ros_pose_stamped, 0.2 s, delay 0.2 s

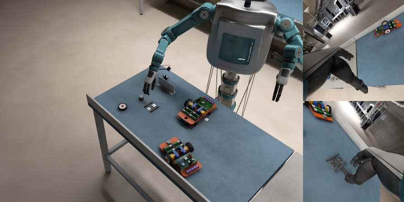R 474 -449 92, 4 -2 -100, 98 -21 4, 41, tips 15 19 124, 24 75 126, 6 75 126. L 467 280 327, 0 0 -100, -100 0 0, 96, tips 15 12 123, 21 -106 124, 4 -106 125. Base. Camera 1804 127 1389, -66 -28 -69, -39 92 0
right_pose: {position: {x: 0.4742, y: -0.4494, z: 0.0918}, orientation: {x: 0.778, y: 0.627, z: 0.011, w: 0.019}}
right_gripper: {position: 0.0410}
right_thumb: {thumb_x: 0.0150, thumb_y: 0.0190, thumb_z: 0.1242}
right_index: {index_x: 0.0236, index_y: 0.0749, index_z: 0.1256}
right_middle: {middle_x: 0.0065, middle_y: 0.0751, middle_z: 0.1255}
left_pose: {position: {x: 0.4673, y: 0.2795, z: 0.3271}, orientation: {x: 0.707, y: -0.707, z: 0.000, w: 0.000}}
left_gripper: {position: 0.0960}
left_thumb: {thumb_x: 0.0152, thumb_y: 0.0120, thumb_z: 0.1231}
left_index: {index_x: 0.0212, index_y: -0.1057, index_z: 0.1242}
left_middle: {middle_x: 0.0041, middle_y: -0.1062, middle_z: 0.1253}
base: {forward: 0.0000, left: 0.0000, turn_left: 0.000}

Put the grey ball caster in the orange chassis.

right_pose: {position: {x: 0.4876, y: -0.5121, z: 0.0780}, orientation: {x: 0.765, y: 0.644, z: 0.012, w: 0.018}}
right_gripper: {position: 0.0413}
right_thumb: {thumb_x: 0.0152, thumb_y: 0.0187, thumb_z: 0.1242}
right_index: {index_x: 0.0236, index_y: 0.0750, index_z: 0.1256}
right_middle: {middle_x: 0.0060, middle_y: 0.0753, middle_z: 0.1250}
left_pose: {position: {x: 0.4673, y: 0.2796, z: 0.3270}, orientation: {x: 0.707, y: -0.707, z: 0.000, w: 0.000}}
base: {forward: 0.0001, left: -0.0001, turn_left: 0.000}
